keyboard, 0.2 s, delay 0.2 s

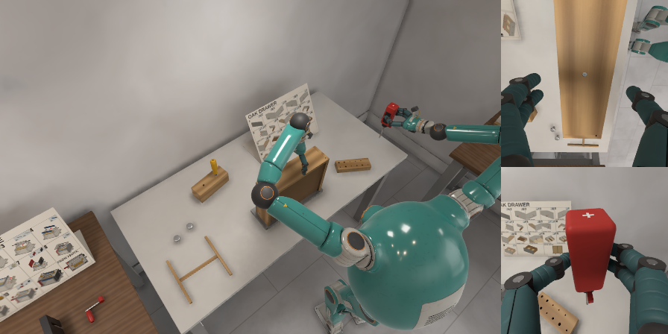R 636 1069 1095, -58 31 75, 78 -3 62, 35, tips 0 -22 142, 12 30 147, -12 30 148. L 165 1069 823, 0 100 -1, 59 0 -81, 109, tips 0 64 145, 12 -63 147, -12 -63 147. Base. Camera 1403, -1 80 60, 100 2 0

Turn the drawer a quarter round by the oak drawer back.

R> x15
